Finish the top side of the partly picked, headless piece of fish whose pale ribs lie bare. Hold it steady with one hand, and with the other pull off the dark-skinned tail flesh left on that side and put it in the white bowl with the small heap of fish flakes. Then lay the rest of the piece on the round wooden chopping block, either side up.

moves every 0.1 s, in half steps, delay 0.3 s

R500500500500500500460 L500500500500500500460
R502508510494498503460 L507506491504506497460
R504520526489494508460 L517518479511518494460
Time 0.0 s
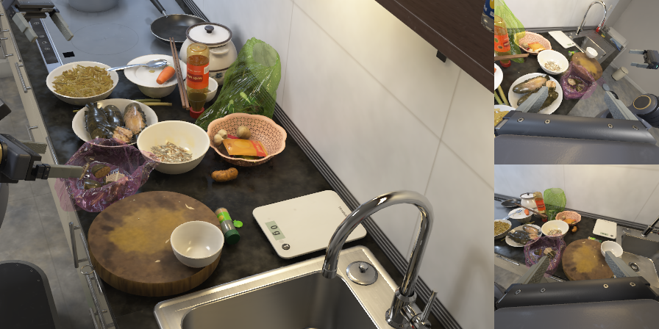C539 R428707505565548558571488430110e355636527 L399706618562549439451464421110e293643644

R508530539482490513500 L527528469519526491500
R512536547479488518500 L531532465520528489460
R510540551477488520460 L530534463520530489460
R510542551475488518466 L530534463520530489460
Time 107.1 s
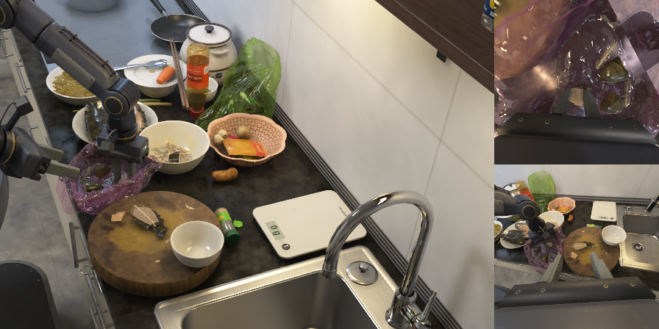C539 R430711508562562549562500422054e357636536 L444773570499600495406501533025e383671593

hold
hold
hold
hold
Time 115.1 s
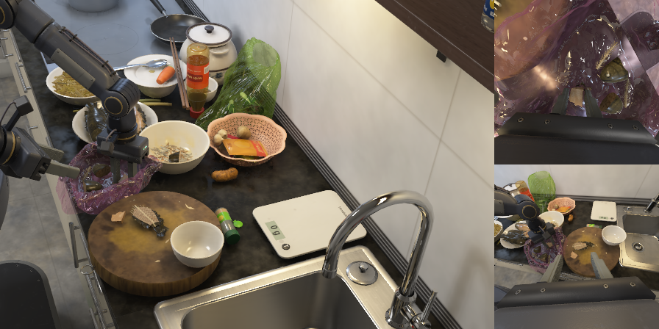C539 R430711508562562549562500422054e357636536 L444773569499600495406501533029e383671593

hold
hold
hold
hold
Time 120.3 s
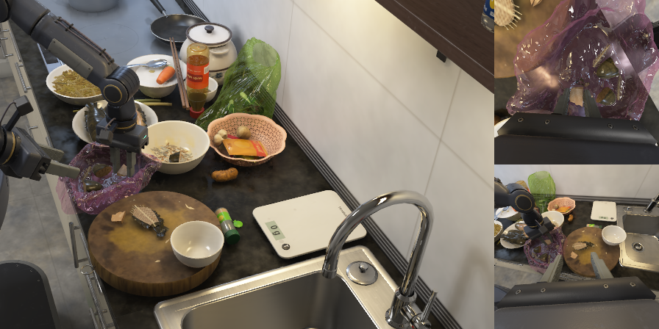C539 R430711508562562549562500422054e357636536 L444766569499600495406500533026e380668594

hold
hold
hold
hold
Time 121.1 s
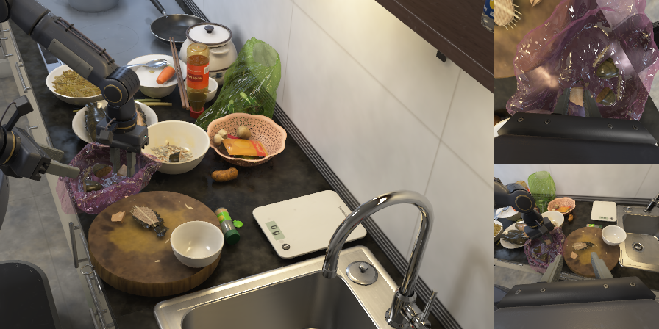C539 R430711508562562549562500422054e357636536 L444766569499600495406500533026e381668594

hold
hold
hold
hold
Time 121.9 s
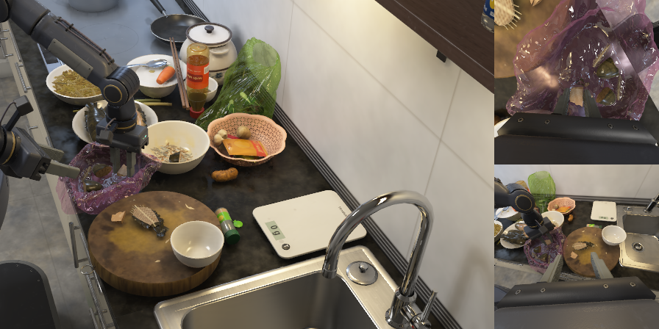C539 R430711508562562549562500422054e357636536 L444766569499600495406500533026e381668594

hold
hold
hold
hold
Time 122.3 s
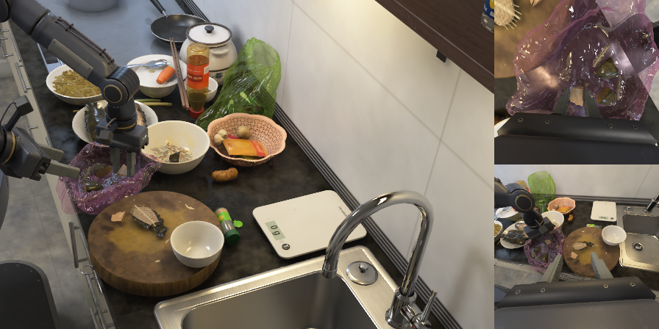C539 R430711508562562549562500422054e357636536 L444766569499600495406500533026e381668594

hold
hold
hold
hold
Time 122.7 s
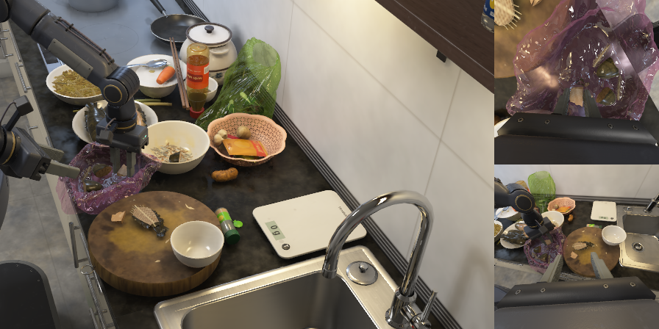C539 R430711508562562549562500422054e357636536 L444766569499600495406500533026e381668594

hold
hold
hold
hold
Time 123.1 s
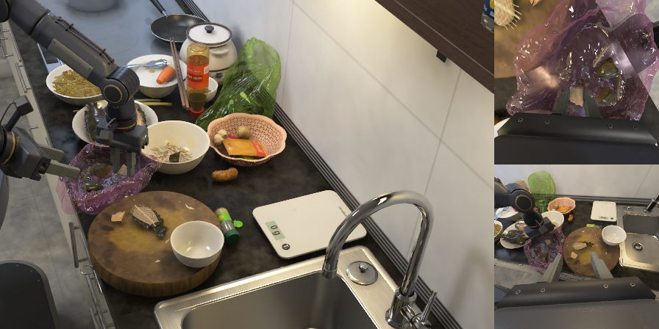C539 R430711508562562549562500422054e357636536 L444766569499600495406500533026e381668594

hold
hold
hold
hold
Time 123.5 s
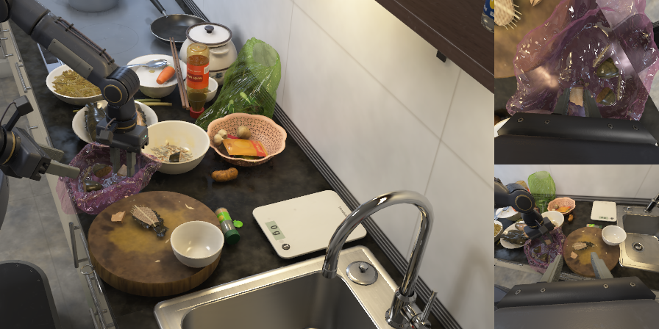C539 R430711508562562549562500422054e357636536 L444766569499600495406500533026e381668594

hold
hold
hold
hold
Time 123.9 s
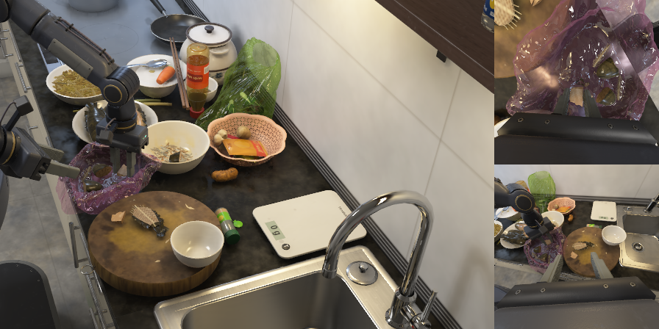C539 R430711508562562549562500422054e357636536 L444766569499600495406500533026e381668594

hold
hold
hold
hold
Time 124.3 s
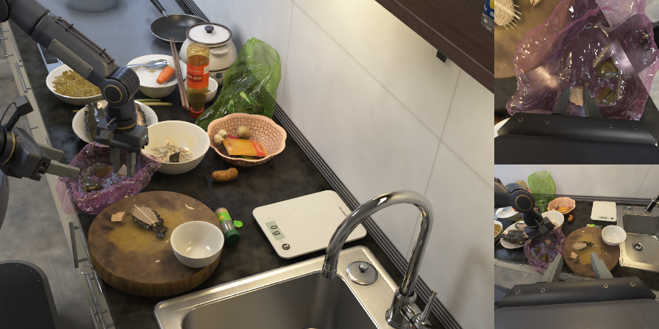C539 R430711508562562549562500422054e357636536 L444766569499600495406500533026e381668594

hold
hold
hold
hold
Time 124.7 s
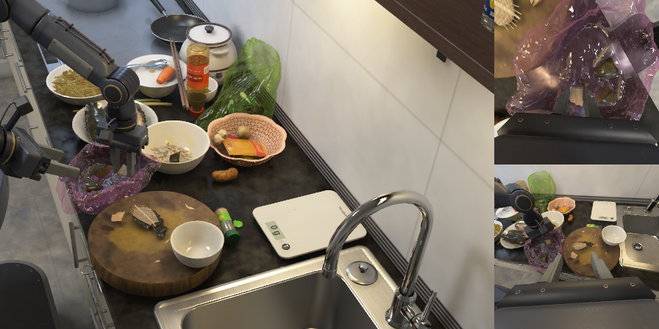C539 R430711508562562549562500422054e357636536 L444766569499600495406500533026e381668594

hold
hold
hold
hold
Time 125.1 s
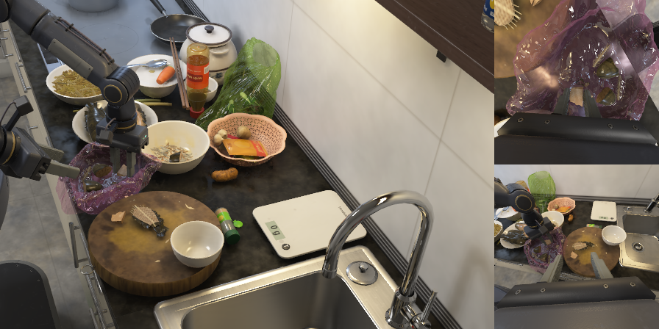C539 R430711508562562549562500422054e357636536 L444766569499600495406500533026e381668594

hold
hold
hold
hold
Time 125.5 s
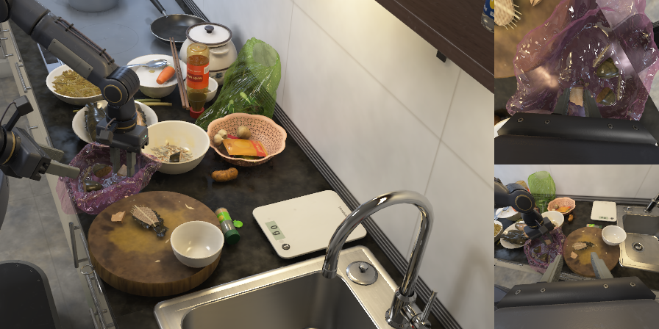C539 R430711508562562549562500422054e357636536 L444766569499600495406500533026e381668594

hold
hold
hold
hold
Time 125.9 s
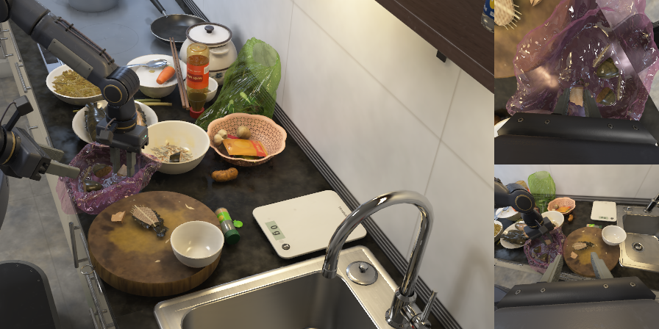C539 R430711508562562549562500422054e357636536 L444766569499600495406500533026e381668594

hold
hold
L500474498495492497500
L503448495489484492500
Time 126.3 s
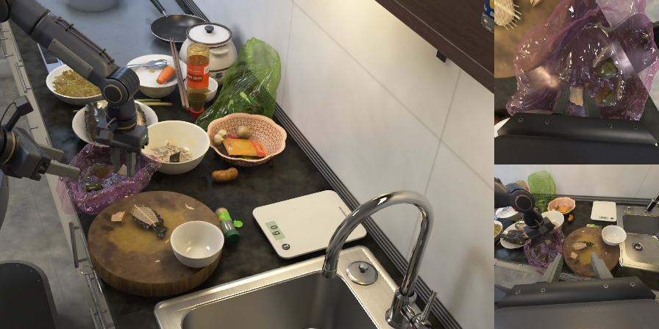C539 R430711508562562549562500422054e357636536 L444766569499600495406500533026e381668594

L507426493484478486500
L511420490484474486500
L515422481484470488500
L524436472484468490500
